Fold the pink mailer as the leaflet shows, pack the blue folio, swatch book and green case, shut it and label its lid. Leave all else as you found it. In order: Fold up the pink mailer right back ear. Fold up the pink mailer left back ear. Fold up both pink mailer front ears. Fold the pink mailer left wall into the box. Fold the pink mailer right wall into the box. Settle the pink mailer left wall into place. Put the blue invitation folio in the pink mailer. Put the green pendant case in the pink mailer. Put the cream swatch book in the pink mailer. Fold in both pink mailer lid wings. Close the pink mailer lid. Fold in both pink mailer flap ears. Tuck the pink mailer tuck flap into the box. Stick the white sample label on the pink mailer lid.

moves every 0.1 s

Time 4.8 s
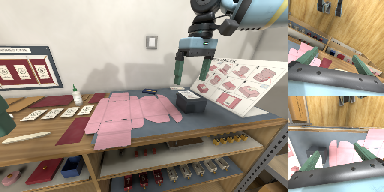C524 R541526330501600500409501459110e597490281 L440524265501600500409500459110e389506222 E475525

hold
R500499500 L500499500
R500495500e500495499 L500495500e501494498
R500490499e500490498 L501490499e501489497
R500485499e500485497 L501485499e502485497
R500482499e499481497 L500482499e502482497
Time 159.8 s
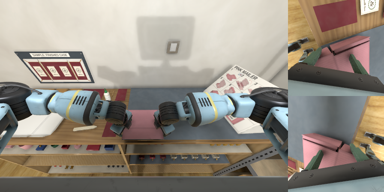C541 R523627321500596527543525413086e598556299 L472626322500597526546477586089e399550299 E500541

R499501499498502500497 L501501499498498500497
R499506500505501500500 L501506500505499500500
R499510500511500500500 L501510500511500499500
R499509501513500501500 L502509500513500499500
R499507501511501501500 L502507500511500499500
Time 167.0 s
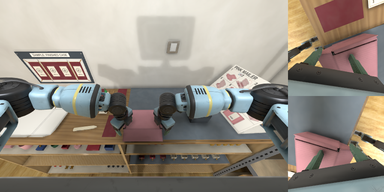C541 R523628322499600509549508413083e596553300 L472627323501600508553493584086e401547300 E500541

R500502499499501499497 L500502499499498501497
R497502497498509500497 L502502498498490500500
R495502496497518500500 L505502496497482499500
R493502495496523501500e492502503 L506502496497478499500
R493502496497522501500 L506502496497479499500
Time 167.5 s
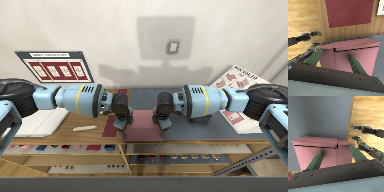C541 R521627321500600505528505404080e594553301 L474627321500600505533495594083e403549301 E500541

R496503497500514500500 L504502498499486499500
R499504499503505500500 L501504500503495500500
R501507500510500500500 L500506501510499501500e501498500
R501509502516500499496 L499509502516500501495e500499500
R501511503520499499500 L499510503520501500500e500503500
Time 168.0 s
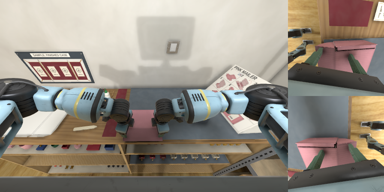C540 R520629321500597523516522404077e594554301 L475628322500597522521478595083e404549301 E500541

R501512504521499499493 L499510504521502500490
R502511504520499499500 L500509505519502501500
R502511505518498499493 L500508505518502502485
R501510507517498499500 L500507506517503502500
R501509507516498498494 L500506506515503502487
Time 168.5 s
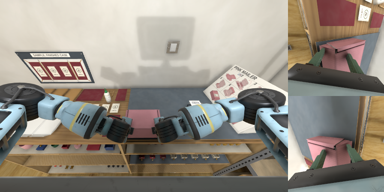C540 R520631323500585553518552417066e592558301 L475630324500585553524449582070e405553302 E500541

R501508507514498498500 L500506506513503501500
R501507506511497498494 L500506506511503502494
R501506506509498498500 L500505506510503503500
R501506505507498497500 L500505505508503503496
Le505501502
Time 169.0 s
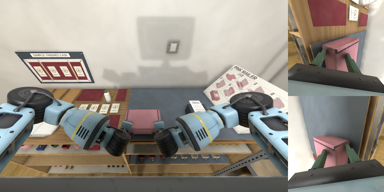C540 R520632325500570571522569432060e589563302 L475631326500571570529433568060e408558303 E500541

R501505504501499499497
hold
L500504504500501500500
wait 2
R501503502499499499510 L500502502500501501511
R501499498 L500498498
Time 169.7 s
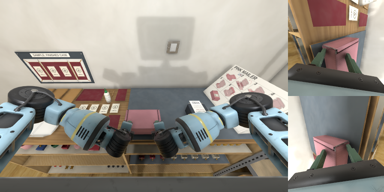C540 R520632324500570571523569432065e589563301 L475631325500571570529433568062e409557303 E500541

R501487490 L499486490499501500500
R502473481498501500471e503483501 L497473481498499499469
R506467482492503501500e510475499 L493467482492497499500
R509465489485504502500 L489466489486495499500
R510465493482504502500 L488466494483494498500
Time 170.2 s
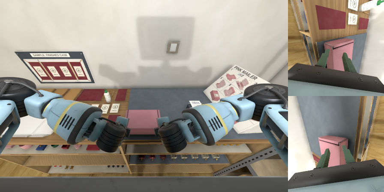C540 R523616317501580560519559421040e594554301 L471616318498581559525443578040e403548301 E500541

R510466494483504502500 L489467495484494497500
R506479496489503501500 L494479496489496498500
R502493498 L498493498
hold
R500501501
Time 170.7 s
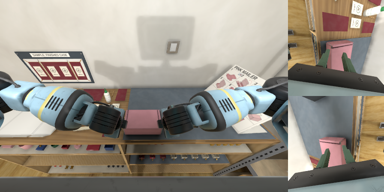C541 R525609316502587549515548414040e599546298 L469608317498588548520453586040e397540298 E500541

L500501500
hold
hold
R500502500 L500502499
hold
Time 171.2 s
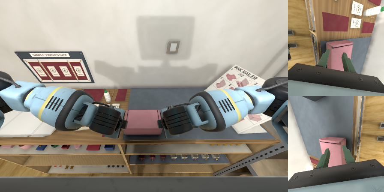C541 R525609316502587549515548414040e599547298 L469608316497587549520453586040e397541298 E500541

hold
hold
B500499498
B501498492
B503495483
B505493473
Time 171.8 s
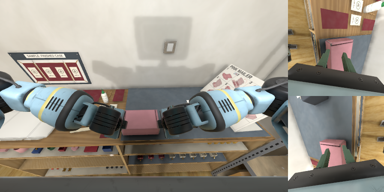C540 R525609316503587549516548414040e600547299 L469608316498587549520453586040e398541298 E500541

B507490464
B509488456
R501500500 B510486448
B511485441
B511483435
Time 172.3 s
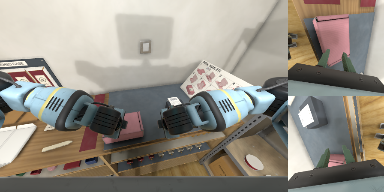C541 R525609316502587549515548414040e597547300 L469608316497587548520453586040e395541295 E500541

B512481430
B513479425
B514479422
B514478419
B514478418
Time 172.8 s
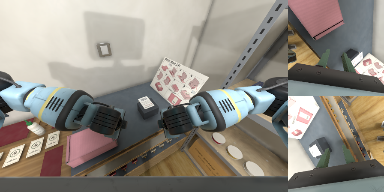C541 R525609316502587549515548414040e599547298 L469609316497588548520453586040e397541297 E500541

B514478418
B514478419
B514478421
B514479423
B513481428
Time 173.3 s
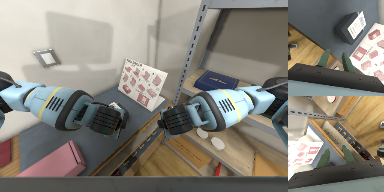C541 R525609316502587549515548414040e599547298 L469609316497588548520453586040e397541298 E500541

B511482433
B510483439
B510485445
B509488453
B507490461
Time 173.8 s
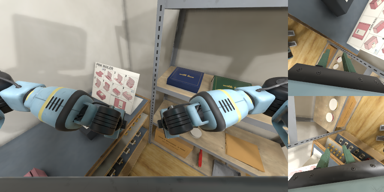C541 R525609316502587549515548414040e599547298 L469608316497588548520453586040e397541298 E500541

B506492470
B504494479
B502497488
hold
hold
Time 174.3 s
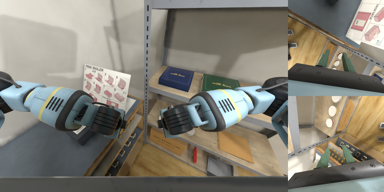C541 R525609316502587549515548414040e599547298 L469609316497587548520453586040e397541298 E500541

L483499500496480494516 B500500500
L467498501492460489500
L461497502490452487500e472505483
L462497500490452487500e472503481
L463496500490452487500e472504478
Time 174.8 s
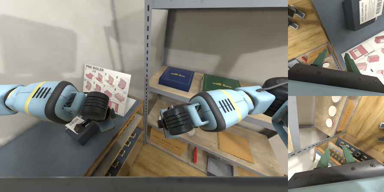C541 R525609316502587549515548414040e599547298 L452607316487595528447470579056e386543291 E500541

L463497500490452488500e472504476
L464497500489452490500e475503477
L464497499488452491500e478503479
L465496500488452492500e480502479
L465497501488452493500e482503479
